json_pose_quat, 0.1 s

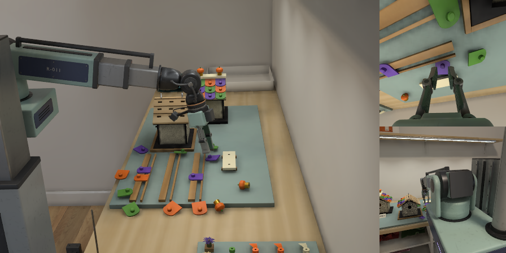R 69 -644 61, -7 -20 -98, 95 -31 0, 24. Base. Camera -1458 -717 730, 93 8 -36, 6 -100 -5
{"arm": {"position": [0.069, -0.644, 0.061], "rotation": [0.063, 0.805, 0.584, -0.086], "gripper": 0.024}, "base": [0.000, 0.000, 0.000]}

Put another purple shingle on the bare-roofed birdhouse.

{"arm": {"position": [0.066, -0.652, 0.043]}}
